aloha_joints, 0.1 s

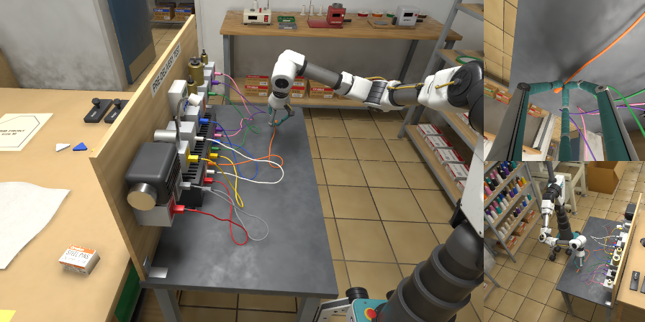R joints 14 58 8 91 -147 105 167, 462 -635 49, 1 -39 -92, 100 4 0, 3, tips 0 -9 199, 4 5 198, -5 6 198. Torso joints 352. Base. Camera 554 445 740, 4 -77 -64, -100 -5 1
[0.244, 1.006, 0.134, 1.589, -2.570, 1.835, 2.922, 0.02, 0.000, -0.009, 0.199, 0.004, 0.005, 0.198, -0.005, 0.006, 0.198, 0.352, 0.000, 0.000, 0.000]

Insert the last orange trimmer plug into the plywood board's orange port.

[0.183, 1.033, 0.171, 1.654, -2.520, 1.817, 2.873, 0.00, 0.000, 0.000, 0.196, -0.002, -0.001, 0.195, 0.002, -0.001, 0.195, 0.352, 0.000, 0.000, 0.000]
